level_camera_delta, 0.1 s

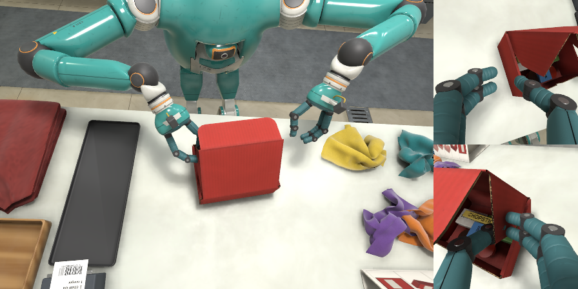R -13 601 256, 56 57 -61, -81 19 -56, 0, tips 0 -9 146, 12 8 146, -12 7 146. L 277 584 322, -36 76 -54, -93 -31 18, 22, tips 0 20 145, 12 -19 146, -12 -19 146. Base. Camera 742, 6 90 43, 100 -7 0

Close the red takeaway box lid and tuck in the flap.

R500501500500499500500t500513494i500488496m500494498 L498498496502511503512t500509500i500491500m500492500 B500500500
